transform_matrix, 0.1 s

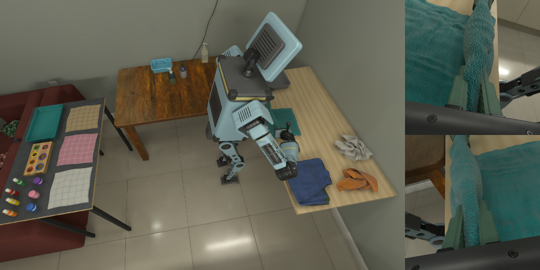R 313 -68 874, 0 88 -47, 100 -1 -2, 15. L 310 114 871, 0 -88 -47, -100 -2 4, 12. Base. Camera -337 -923 2207, 5 55 -83, 99 -15 -4
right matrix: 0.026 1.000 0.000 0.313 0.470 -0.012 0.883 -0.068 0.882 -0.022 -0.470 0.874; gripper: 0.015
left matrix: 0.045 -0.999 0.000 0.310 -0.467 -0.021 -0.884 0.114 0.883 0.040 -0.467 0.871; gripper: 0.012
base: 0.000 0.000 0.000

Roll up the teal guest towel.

right matrix: 0.075 0.997 -0.006 0.317 0.407 -0.025 0.913 -0.069 0.910 -0.071 -0.408 0.892; gripper: 0.008
left matrix: 0.089 -0.996 -0.003 0.314 -0.405 -0.034 -0.914 0.114 0.910 0.082 -0.406 0.889; gripper: 0.006
